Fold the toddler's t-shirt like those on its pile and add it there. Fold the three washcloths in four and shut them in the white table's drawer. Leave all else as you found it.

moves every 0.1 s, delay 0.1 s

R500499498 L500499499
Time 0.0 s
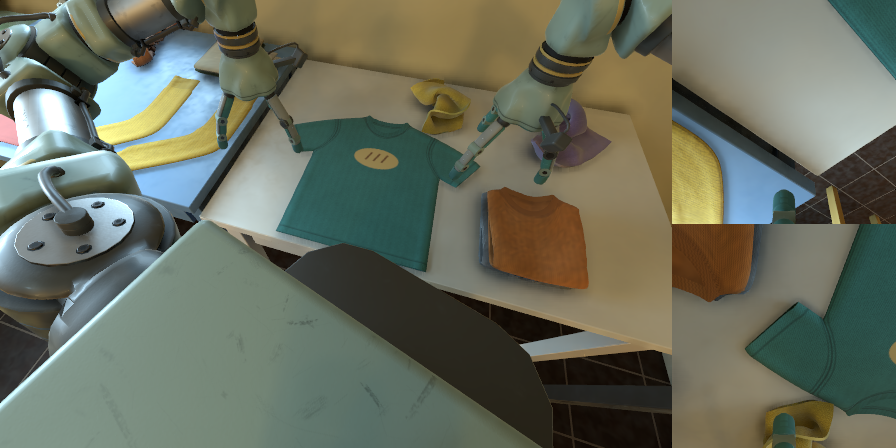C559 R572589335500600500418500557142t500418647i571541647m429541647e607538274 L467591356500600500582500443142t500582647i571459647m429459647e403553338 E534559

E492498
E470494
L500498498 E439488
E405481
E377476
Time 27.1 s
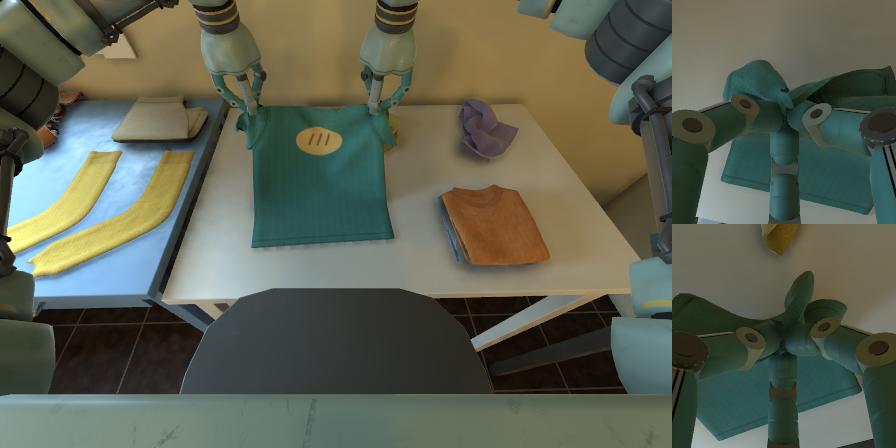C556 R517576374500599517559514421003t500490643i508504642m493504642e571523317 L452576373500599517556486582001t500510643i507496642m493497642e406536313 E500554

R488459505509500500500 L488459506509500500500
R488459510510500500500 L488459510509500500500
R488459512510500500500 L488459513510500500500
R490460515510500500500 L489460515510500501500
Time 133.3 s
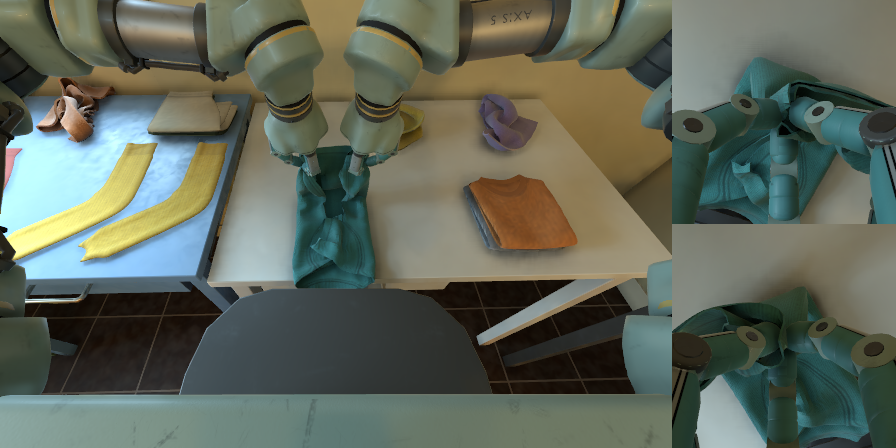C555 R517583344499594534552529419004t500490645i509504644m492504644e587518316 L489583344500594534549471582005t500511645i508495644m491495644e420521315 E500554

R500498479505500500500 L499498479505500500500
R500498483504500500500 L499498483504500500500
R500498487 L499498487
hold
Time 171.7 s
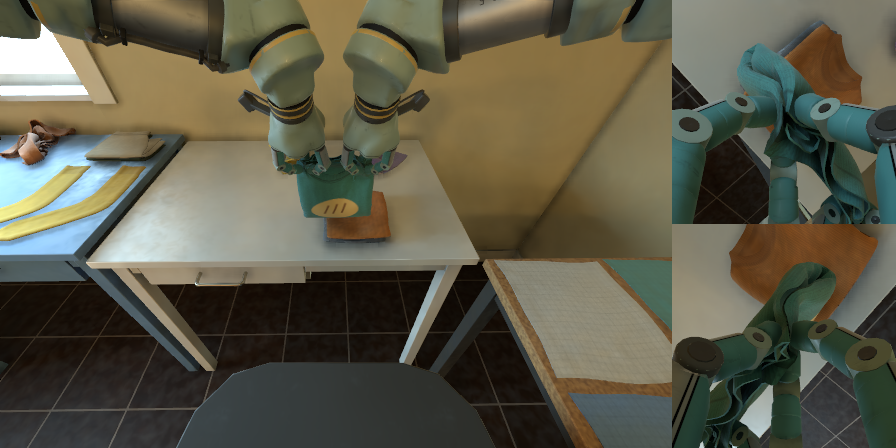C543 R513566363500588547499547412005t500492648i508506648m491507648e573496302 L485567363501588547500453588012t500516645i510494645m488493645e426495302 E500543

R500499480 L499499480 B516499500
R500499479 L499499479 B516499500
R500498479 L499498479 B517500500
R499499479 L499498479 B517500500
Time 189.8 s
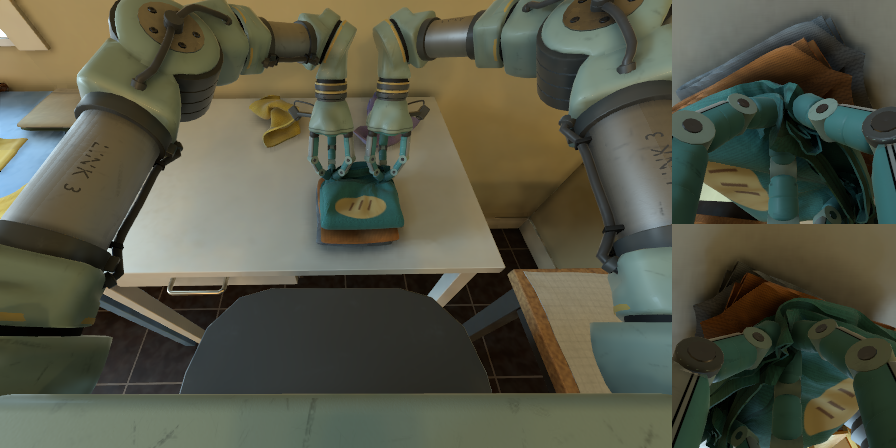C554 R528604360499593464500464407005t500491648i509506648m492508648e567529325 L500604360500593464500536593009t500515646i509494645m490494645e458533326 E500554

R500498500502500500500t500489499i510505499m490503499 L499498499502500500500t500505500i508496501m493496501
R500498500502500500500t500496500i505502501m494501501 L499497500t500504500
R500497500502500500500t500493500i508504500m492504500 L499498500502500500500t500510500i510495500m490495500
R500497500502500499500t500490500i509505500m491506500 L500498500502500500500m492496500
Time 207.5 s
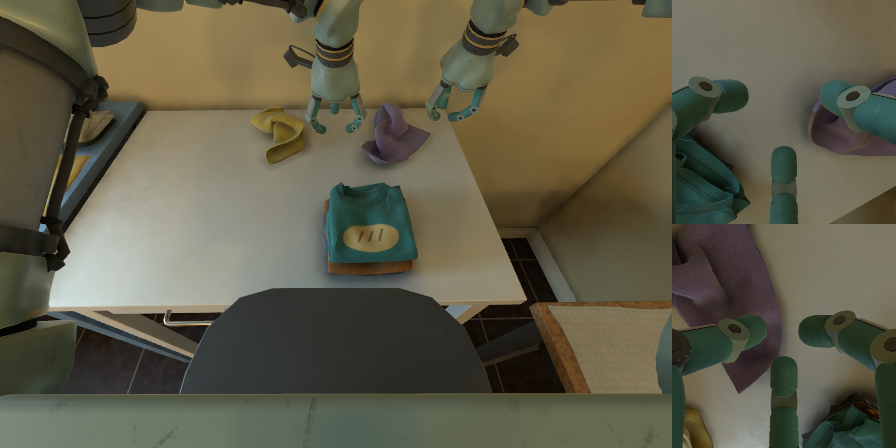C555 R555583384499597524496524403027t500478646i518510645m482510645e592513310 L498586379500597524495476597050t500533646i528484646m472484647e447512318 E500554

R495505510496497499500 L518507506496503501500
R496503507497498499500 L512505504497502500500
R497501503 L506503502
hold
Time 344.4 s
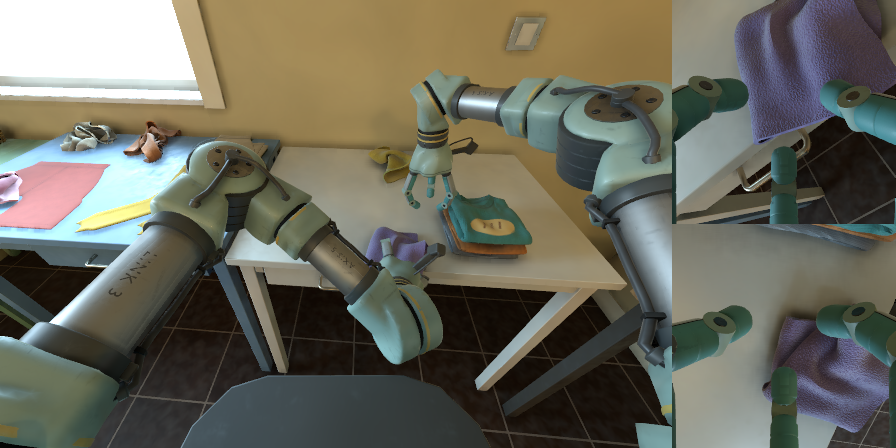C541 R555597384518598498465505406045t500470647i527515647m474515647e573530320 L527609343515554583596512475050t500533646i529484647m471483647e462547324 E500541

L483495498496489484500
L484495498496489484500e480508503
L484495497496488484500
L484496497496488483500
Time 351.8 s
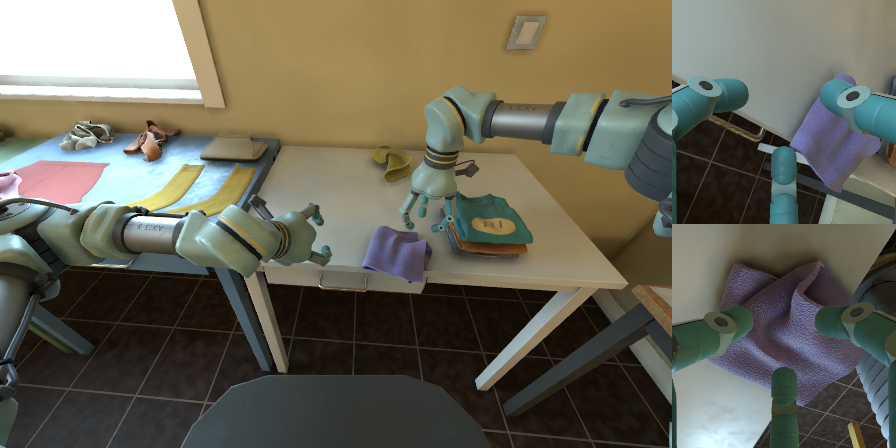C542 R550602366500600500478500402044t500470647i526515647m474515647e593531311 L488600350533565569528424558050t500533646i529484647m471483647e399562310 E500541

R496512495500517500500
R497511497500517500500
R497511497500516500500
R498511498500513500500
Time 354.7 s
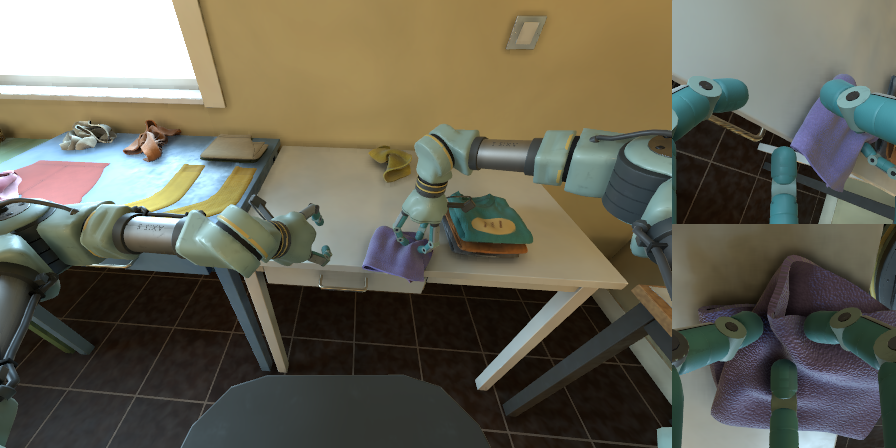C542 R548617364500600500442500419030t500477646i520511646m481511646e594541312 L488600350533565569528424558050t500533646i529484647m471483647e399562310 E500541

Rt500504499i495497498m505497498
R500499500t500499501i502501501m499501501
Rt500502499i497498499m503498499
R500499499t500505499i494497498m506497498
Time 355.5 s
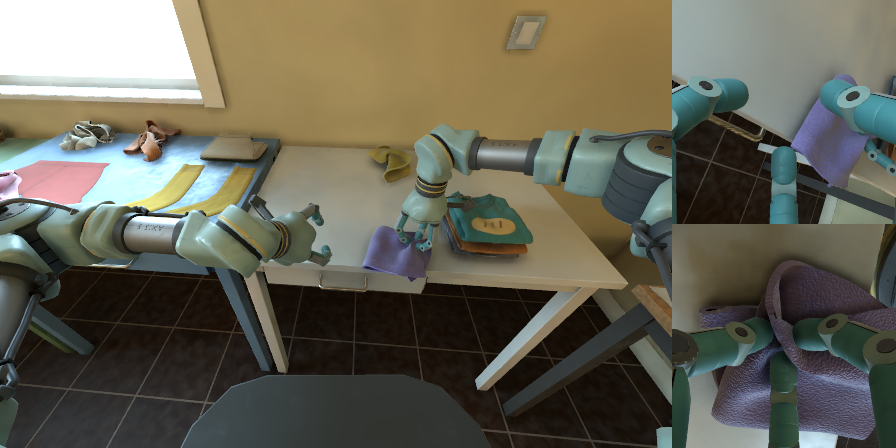C542 R548617364500600500442500419014t500484645i513507644m488507644e594541312 L488600350533565569528424558050t500533646i529484647m471483647e399562310 E500541

R501499499
Rt500502499i496498498m504498498
hold
hold
Rt500502500i496498499
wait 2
Rt500503499m505499498
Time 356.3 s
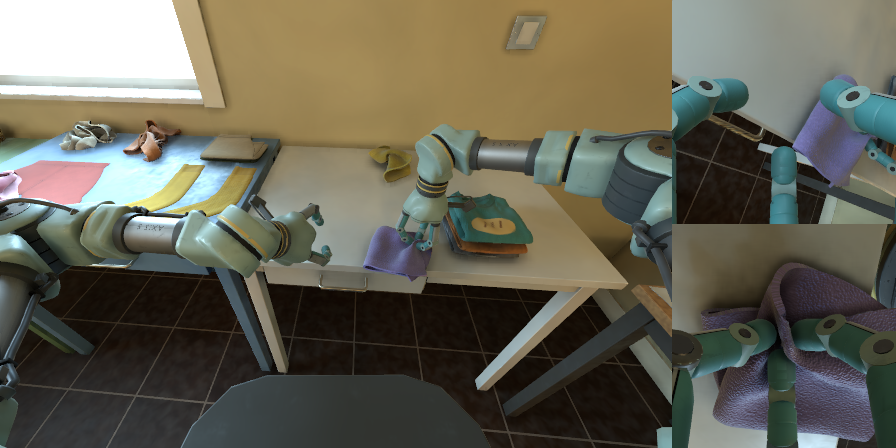C542 R549617365500600500442500419010t500486645i512506644m489505644e594541312 L488600350533565569528424558050t500533646i529484647m471483647e399562310 E500541

Ri495498498
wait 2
R500497500
R501496501500499500500
R501493502500497500500
R501491503500495500500
R502490505501494500500
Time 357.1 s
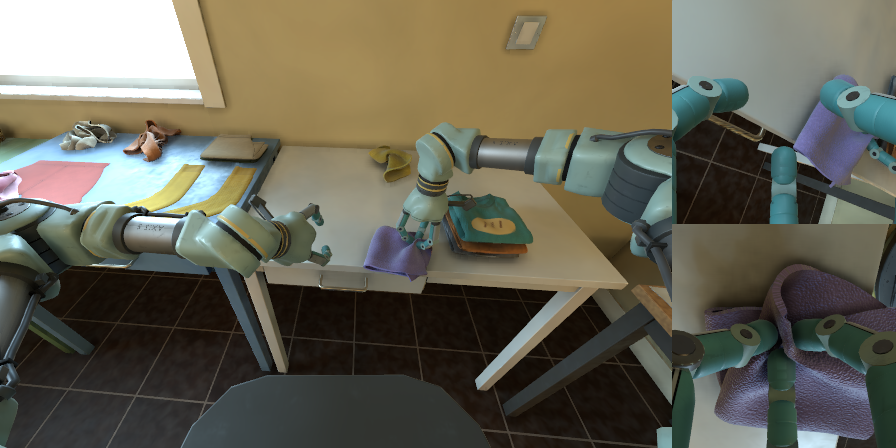C542 R549616365500600500443500418010t500487645i512507644m489505644e593541312 L488600350533565569528424558050t500533646i529484647m471483647e399562310 E500541

R502490506501493500500i495497498
R502493507500492500500
R501496508500491500500
R500498510500490500500
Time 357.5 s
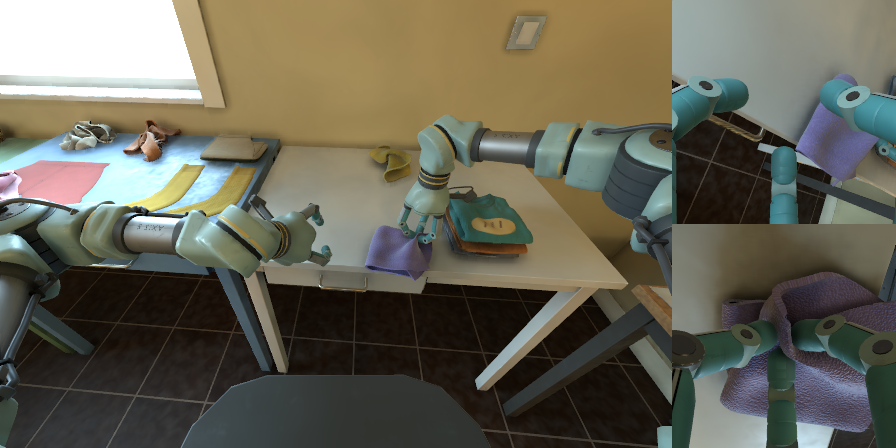C542 R550613367500600500450500414010t500487644i511507644m489504644e592539313 L488599350533565569528424558050t500533646i529484647m471483647e399562310 E500541

R499499511500490500500
R499499512500490500500
R499500511500490500500
R499501509501490500500
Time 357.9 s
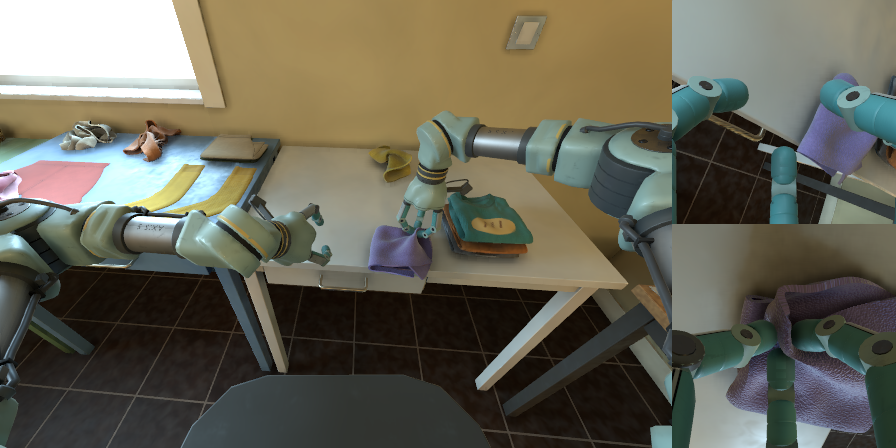C542 R550613371500600500460500408009t500487644i511507644m489504644e589540314 L488600350533565569528424558050t500533646i529484647m471483647e399562310 E500541

R499502507501491500500
R499504505501494500500
R498506503500496500500
R499506501500497500500
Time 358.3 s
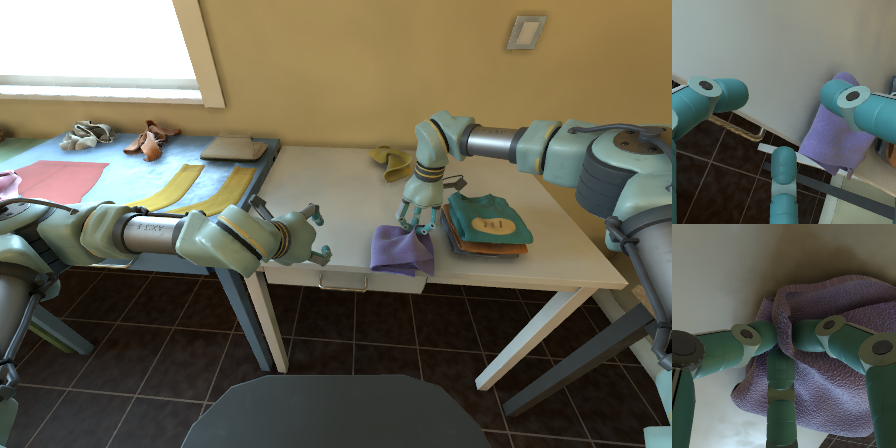C542 R549614375500600500470500405009t500487644i511507645m490504644e586541316 L488600350533565569528424558050t500533646i529484647m471483647e399562310 E500541

R499505500
hold
hold
hold
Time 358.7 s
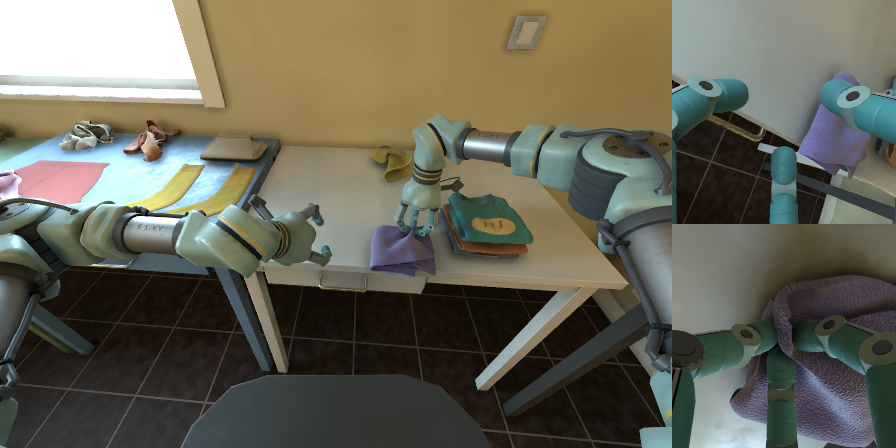C542 R549616375500600500473500404009t500487644i511507645m490504644e585542316 L488600350533565569528424558050t500533646i529484647m471483647e399562309 E500541

R499499499
R498499498
R497499498500501500500
R496499497500502500500
R494499496500503500500
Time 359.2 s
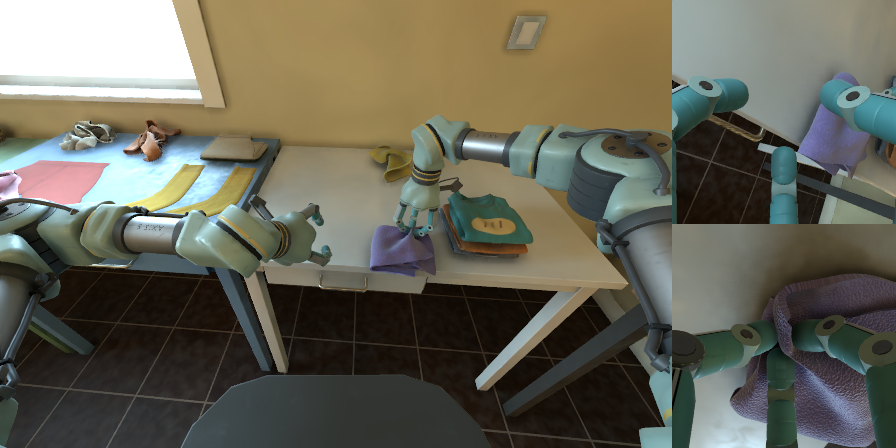C542 R548616375500600500472500404009t500487644i511507645m490504644e585542316 L488600350533565569528424558050t500533646i529484647m471483647e399562310 E500541

R493500496
R493499496500502500500
R493499496500503500500
R493499496
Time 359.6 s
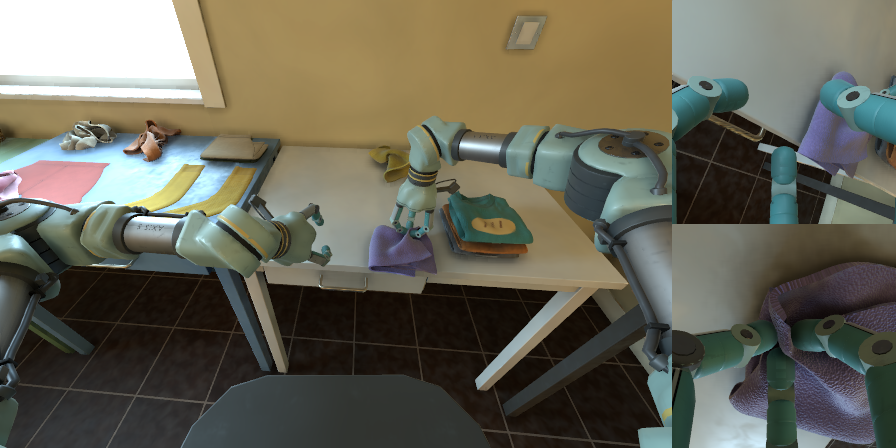C542 R546617374500600500469500405009t500487644i511506645m490504644e584542316 L488600350533565569528424558050t500533646i529484647m471483647e399562310 E500541

R494499496500502500500
R495499497500502500500
R496499498
hold
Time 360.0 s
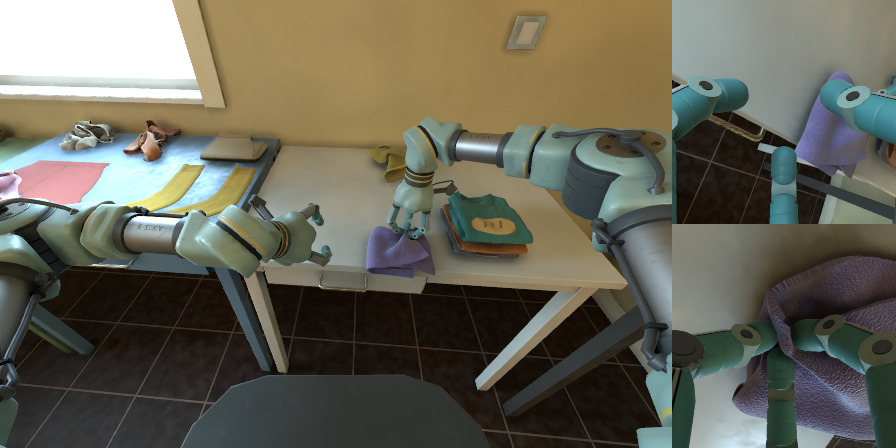C542 R544617374500600500467500406009t500487644i511506645m490504644e584542317 L488600350533565569528424558050t500533646i529484647m471483647e399562310 E500541

R499499498
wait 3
Ri496498498m503500499
Rt500499501i499500500m500503501
Rt500495502i504502502m495505503
R500499498t500494502i505503502m494506503
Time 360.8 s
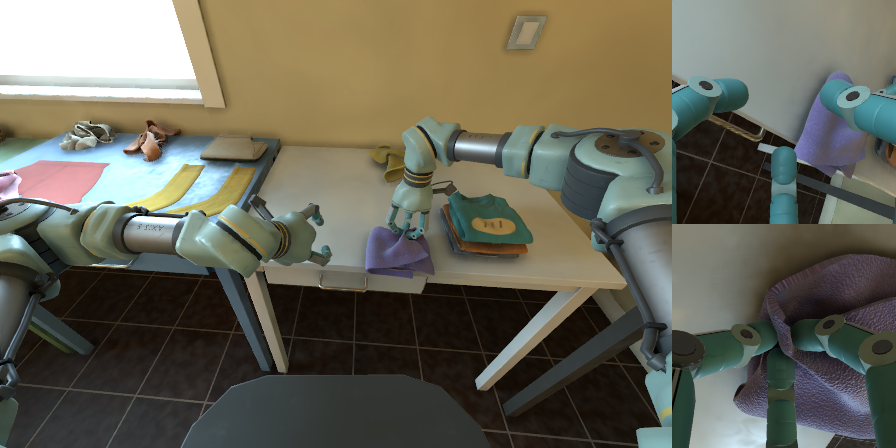C542 R544617373500600500466500406010t500487645i512507645m489504644e584542317 L488600350533565569528424558050t500533646i529484647m471483647e399562310 E500541

Rt500495501m494505502
R500499497i503502501m495504502
R500499497t500492500i508504500m490507500
R500499497t500489500i510506500m486509500
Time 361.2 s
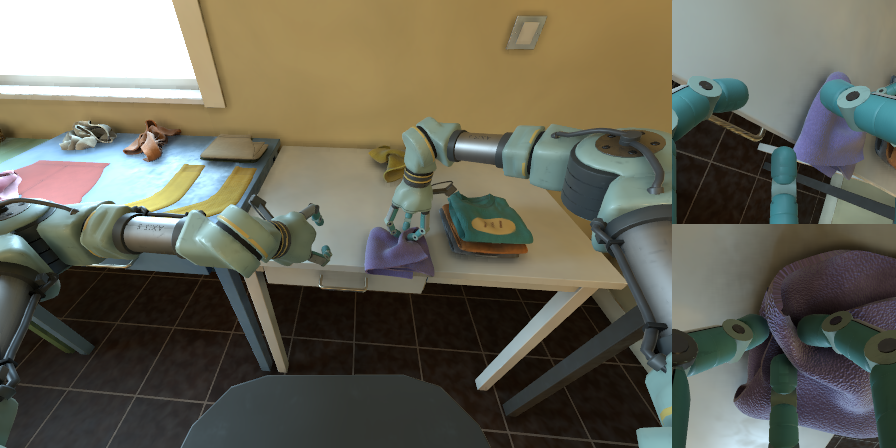C542 R544617373500600500466500406022t500481646i516509646m484509647e584542317 L488600350533565569528424558050t500533646i529484647m471483647e399562310 E500541

R500498496t500491500m486509499
R500498496m493504500
R500498495m500499500
R499498495m503497500
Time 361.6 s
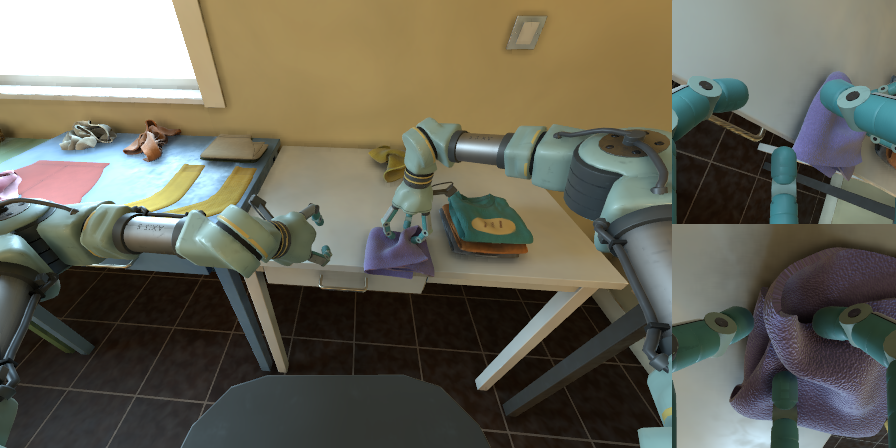C542 R544617372500600500466500406046t500471646i525514646m470518646e584542316 L488600350533565569528424558050t500533646i529484647m471483647e399562309 E500541

R499498495
R500497496m502499500
R500496496
R500494497
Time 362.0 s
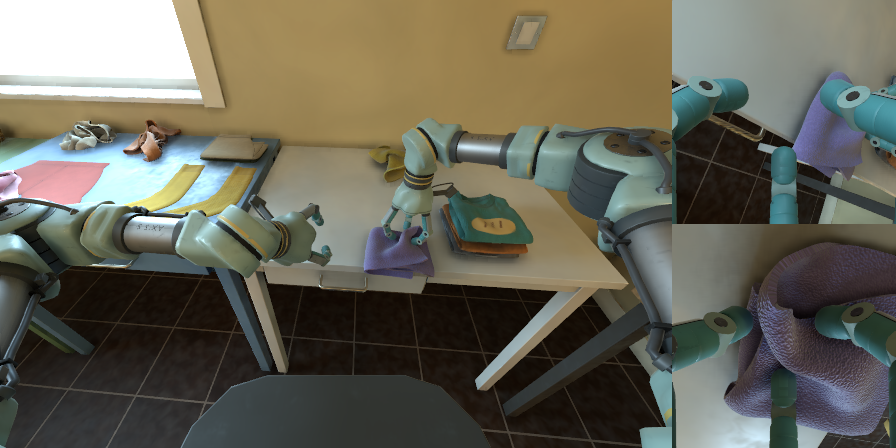C542 R543616371500600500466500406045t500470646i526515646m473515646e585542316 L488600350533565569528424558050t500533646i529484647m471483647e399562310 E500541

R499490497
R499485498
R498481499500499500500
R498479501500498500500
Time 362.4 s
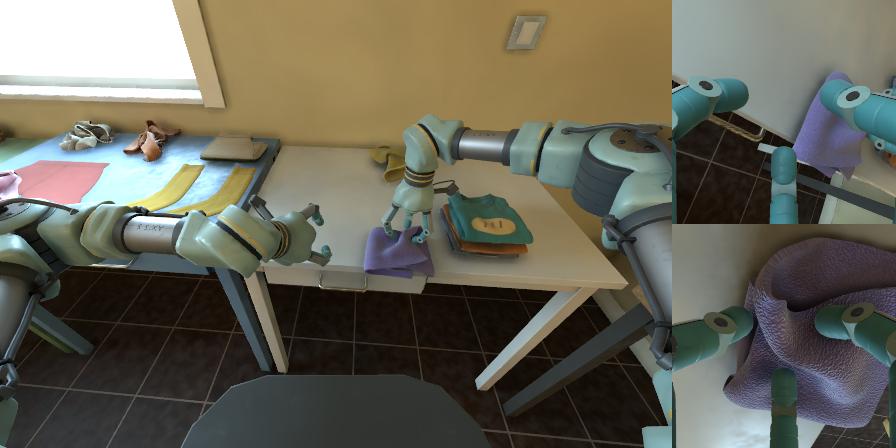C542 R543614371500600500466500406044t500470646i526515646m474515646e586540316 L488600350533565569528424558050t500533646i529484647m471483647e399562309 E500541

R498479504500496500500
R498479509500494500500
R498478514500493500500
R498477518500493500500
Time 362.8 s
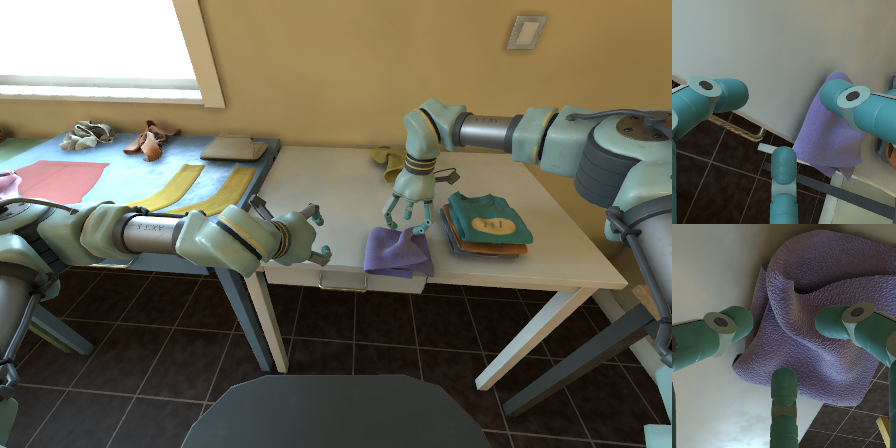C542 R543607372500600500470500405044t500470646i526515646m474515646e584536316 L488599350533565569528424558050t500533646i529484647m471483647e399562310 E500541

R498478519500494500500
R498480518501494500500
R498483515501495500500
R499487510501496500500
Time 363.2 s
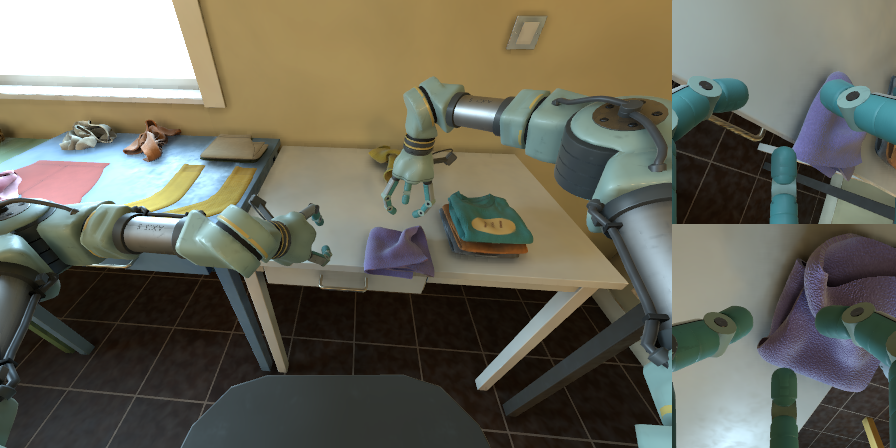C542 R542600379500600500478500403044t500470646i526515646m474515646e576534317 L488600350533565569528424558050t500533646i529484647m471483647e399562310 E500541

R499491506
R500495502500499500500
hold
hold
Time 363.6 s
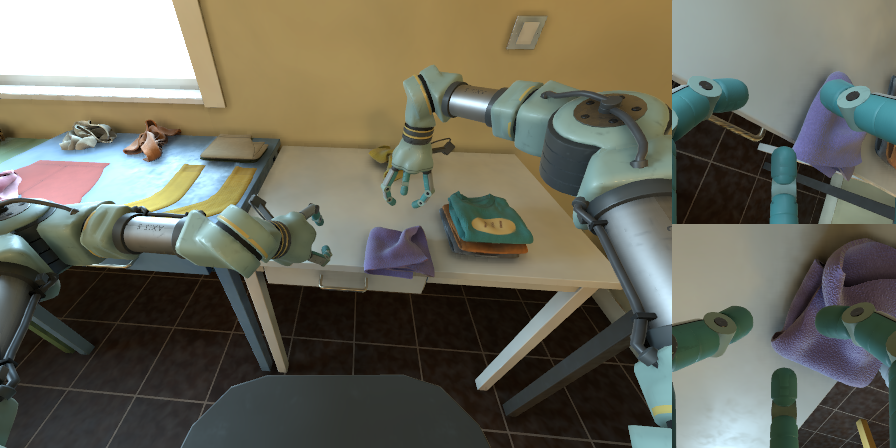C542 R542597382500600500481500402044t500470646i526515646m474515646e572533318 L488600350533565569528424558050t500533646i529484647m471483647e399562309 E500541

hold
R500498498501498500500t500497500i503502500m498501500 L499497503499499500500
R499496499503497500500 L497495508497497501500
R498494499505495500500i502501500 L495493515494496502500
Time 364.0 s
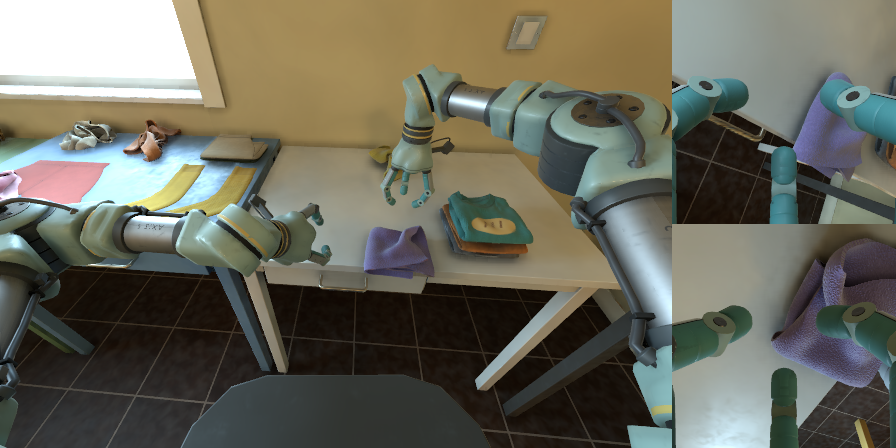C542 R541597382500600500482500402047t500469646i527516646m473516646e572533318 L488599351532565569528424559050t500533646i529484647m471483647e399562309 E500541

R497493499507493500500 L494491520492495503500
R497492500509491500500 L492488526490493503500
R497491500511490500500 L490487529488492504500
R496491501511489500500 L490486532487491504500
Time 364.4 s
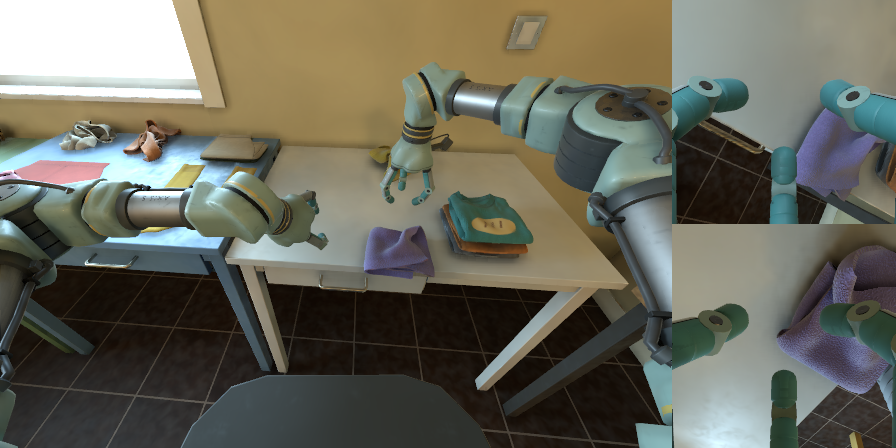C542 R541595383500600509491509401050t500467646i528516647m472516646e576531317 L485597358526572564526431568050t500533646i529484647m471483647e401556311 E500541

R496491501511488500500 L489486533486491504500
R495491501511488500500 L489486533487491504500
R496491501511489500500 L489486533487492504500
R496491500511490500500 L490488530488492504500
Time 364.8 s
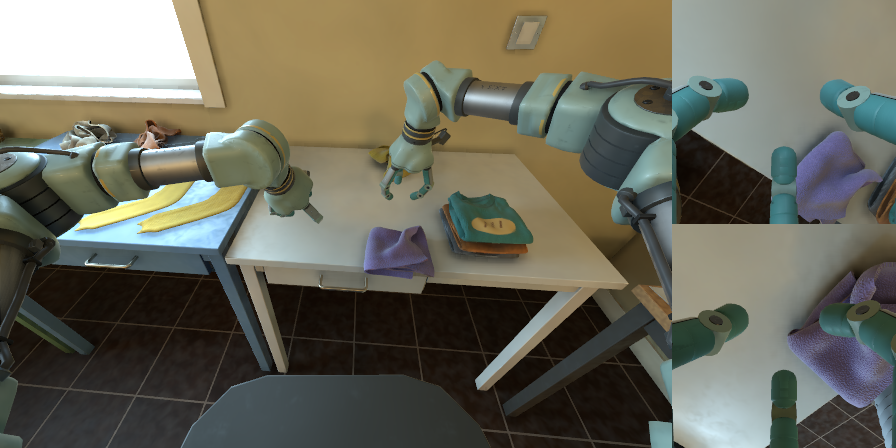C542 R539592384498598522505522403050t500467646i528516647m472516646e582529314 L481593370516583553521444580050t500533646i529484647m471483647e405547313 E500541

R497491500510491500500 L491489527489493504500
R497493500508492500500 L493491521492494503500
R498495500505494500500 L494492515494496502500
R498497499 L496495508
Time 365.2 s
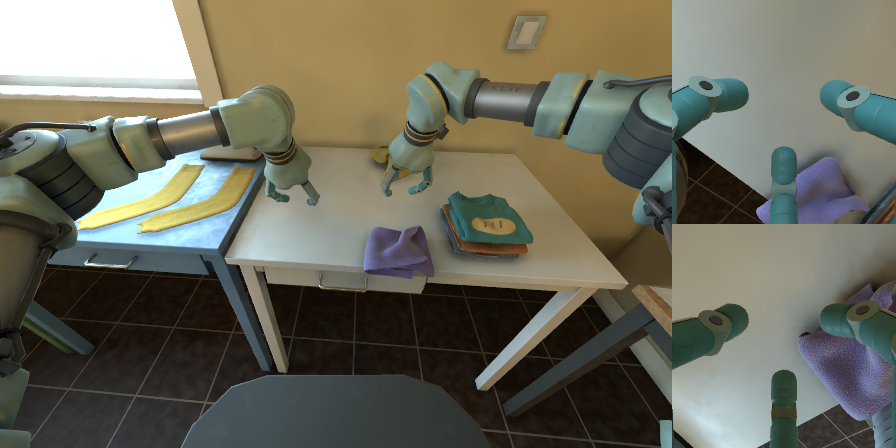C542 R538590385495595532515533407050t500467646i528516647m472516646e586528312 L478590379508590543516456588050t500533646i529484647m471483647e413542316 E500541

hold
hold
hold
hold
B502499499
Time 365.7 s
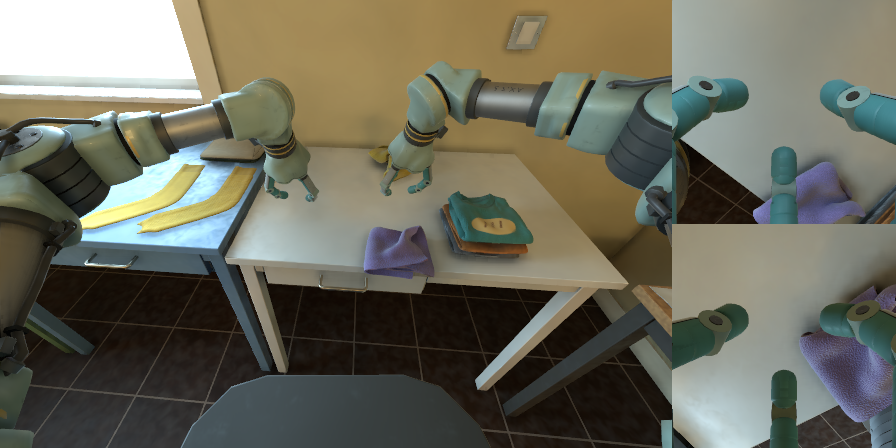C542 R537589385494594533517534407050t500467646i528516647m472516646e587528312 L477589380507591542516458589050t500533646i529484647m471483647e415541316 E500541

B508497498
B516493496
B525488494
R502502502500500501500 B533485491
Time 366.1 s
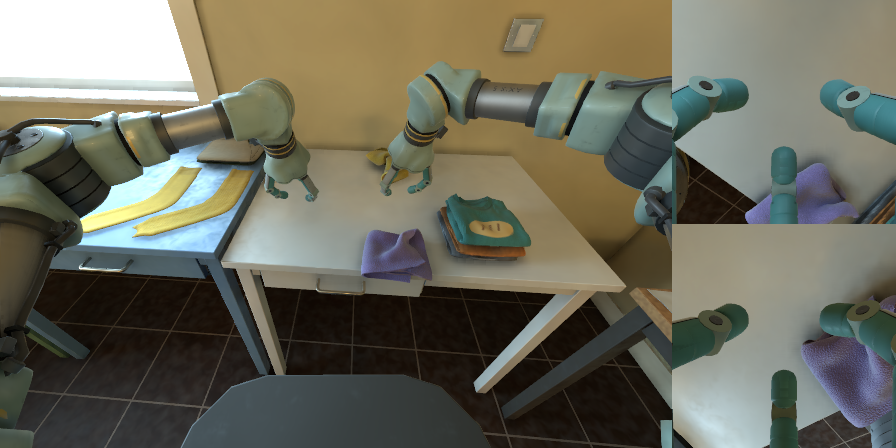C542 R541590387495594534515534407050t500467646i528516647m472516646e589530313 L481590382508590542517457589050t500533646i529484647m471483647e417543318 E500541

B540482489
B544480488
B548478488
B549478487
